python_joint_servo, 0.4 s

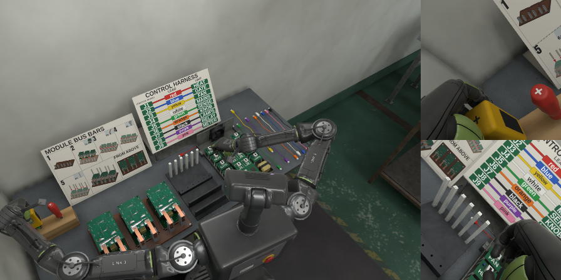R joints 121 52 -123 128 61 -47 64, 449 -134 172, 9 4 -100, 90 43 10, 9, tips 17 30 106, 18 64 108, 6 43 74, -10 40 66, -22 39 59. L joints 107 77 -104 48 106 -60 -25, 481 685 186, 0 -1 -100, -99 -14 0, 36, tips 15 -21 124, 22 -72 126, 4 -72 125, -12 -64 121, -27 -66 109. Torso joints 401. Base. Camera -271 324 1339, 55 -31 -78, -43 -90 5
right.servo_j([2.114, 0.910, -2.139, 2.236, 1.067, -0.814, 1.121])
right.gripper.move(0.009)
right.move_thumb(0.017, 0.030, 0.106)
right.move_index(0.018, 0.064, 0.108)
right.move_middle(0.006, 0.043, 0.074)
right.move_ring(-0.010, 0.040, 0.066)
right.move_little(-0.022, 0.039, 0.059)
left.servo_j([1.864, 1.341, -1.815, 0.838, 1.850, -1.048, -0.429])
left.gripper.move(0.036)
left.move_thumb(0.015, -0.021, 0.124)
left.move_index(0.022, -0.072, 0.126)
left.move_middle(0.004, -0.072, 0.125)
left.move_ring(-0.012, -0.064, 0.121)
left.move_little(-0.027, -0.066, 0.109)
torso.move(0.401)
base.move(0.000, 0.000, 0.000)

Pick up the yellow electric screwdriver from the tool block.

right.servo_j([2.115, 0.913, -2.140, 2.238, 1.066, -0.814, 1.119])
right.move_thumb(0.017, 0.029, 0.106)
right.move_index(0.017, 0.064, 0.107)
right.move_middle(0.006, 0.044, 0.074)
right.move_little(-0.021, 0.039, 0.058)
left.servo_j([1.966, 1.301, -1.763, 0.780, 1.767, -1.181, -0.420])
left.gripper.move(0.021)
left.move_thumb(0.019, -0.062, 0.107)
left.move_index(0.020, -0.045, 0.117)
left.move_middle(0.005, -0.058, 0.121)
left.move_little(-0.028, -0.066, 0.109)
